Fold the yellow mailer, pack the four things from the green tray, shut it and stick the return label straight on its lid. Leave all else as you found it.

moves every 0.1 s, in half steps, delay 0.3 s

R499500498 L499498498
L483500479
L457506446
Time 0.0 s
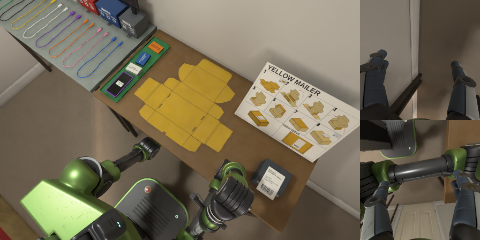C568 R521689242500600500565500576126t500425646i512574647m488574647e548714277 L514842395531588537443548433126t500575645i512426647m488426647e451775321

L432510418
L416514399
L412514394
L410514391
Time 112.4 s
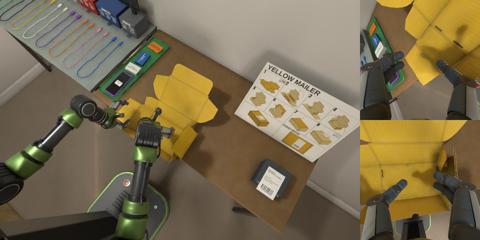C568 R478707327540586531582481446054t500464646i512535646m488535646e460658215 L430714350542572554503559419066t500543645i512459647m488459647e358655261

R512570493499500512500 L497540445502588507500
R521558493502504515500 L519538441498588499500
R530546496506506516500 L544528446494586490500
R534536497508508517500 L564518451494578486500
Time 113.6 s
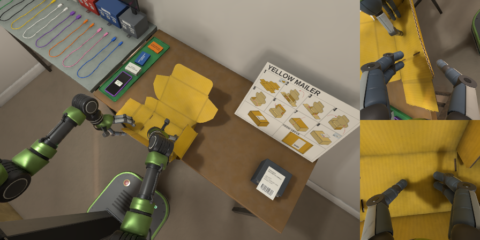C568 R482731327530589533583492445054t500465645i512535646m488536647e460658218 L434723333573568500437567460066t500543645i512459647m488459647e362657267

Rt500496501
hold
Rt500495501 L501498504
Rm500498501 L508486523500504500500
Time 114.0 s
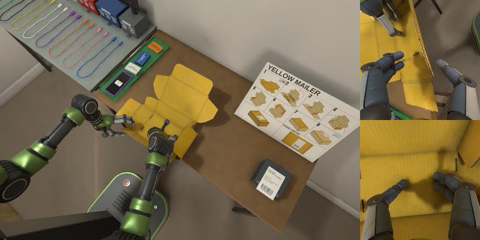C568 R482731327530589534583493445053t500465645i512535646m488537646e460658218 L434723333573568500438567460066t500543645i512459647m488459647e362657267

Rt500495502 L518476547501506498500
Rt500494502 L533470561499510496500
L549470564498512493500
L561480555496516491500
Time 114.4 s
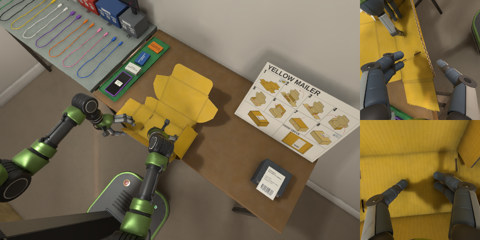C568 R482731327530589534583493445054t500465645i512535646m488536646e460658218 L435722335573568499437567461066t500543645i512459647m488459647e364657269

Rt500493501 L572490545495520488500t500499500
L577504528492524483500t500497500
L580514510489526480500
Rt500493502 L576520488488528478500
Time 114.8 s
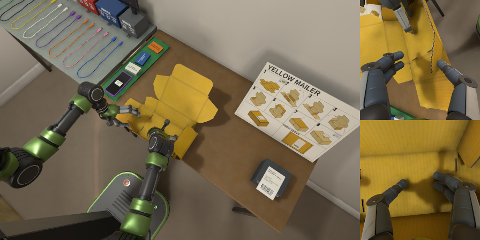C568 R482731327530589534583493445054t500465645i512535646m488536647e460658218 L444718344576564492437570465068t500544645i512459647m488459647e370658280

Rt500492502 L569520470484530475500
L555518451480538469500t500498501
L539512442476544466500
Rt500491501 L523506455481534472500
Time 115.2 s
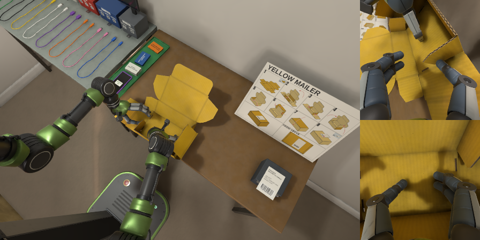C568 R482731327530589534583493445054t500465645i512535646m488536647e460658218 L456720343580555476441574469065t500542645i512459647m488459647e377658291

L511502474
Rt500491501 L503502488496508493500t500501500
hold
Rt500490501
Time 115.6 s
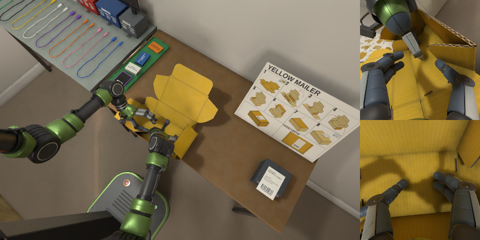C568 R482731327530589534583493445054t500465645i512535646m488536647e460658218 L461721336581539457446580472064t500540646i512459647m488459647e381657296

L500500500t500502499
hold
hold
Lt500502500
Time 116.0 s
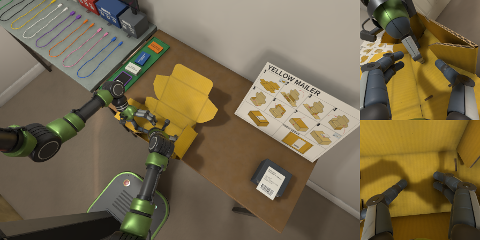C568 R482731327530589534583493445054t500464645i512535646m488535647e460658218 L461721334581537455447581473064t500541646i512459647m488459647e381657297

Rt500490501 L496500513504490507500
L488498536513474520500
Rm500500501 L475492551519462528500
Rt500489501 L461486556520460531500
L445482547518464530500
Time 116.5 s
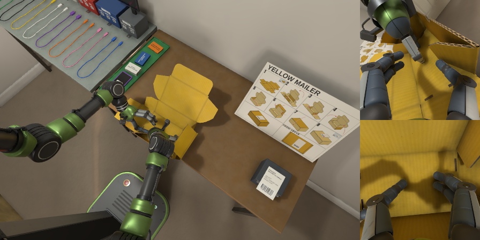C568 R482731327530589534583493445054t500464645i512535646m488535647e460658218 L461721335581538456447580472066t500542645i512459647m488459647e381657297

L429478532517466528500
Rm500501500 L436482536506462524500t500499500
L462490560485452525500
L495500592466440524500
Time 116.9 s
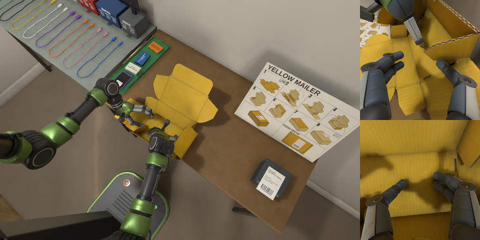C568 R482731327530589534583493445054t500464645i512535646m488535647e460658218 L456720343580554476441574469066t500543645i512459647m488459647e377658291

Rm500502501 L518506619454434524500
Rt500489502 L528512622445434524500
L530516614443436525500
Rt500488502 L531524588439440524500
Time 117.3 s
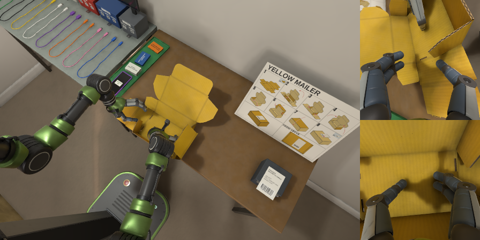C568 R482731327530589534583493445054t500464645i512535646m488535646e460658218 L449718354575566495442562447066t500542645i512459647m488459647e378657294

L530530556435446523500
L531536517431450522500
Rt500487501 L529540479428454521500
L525534463437464517500
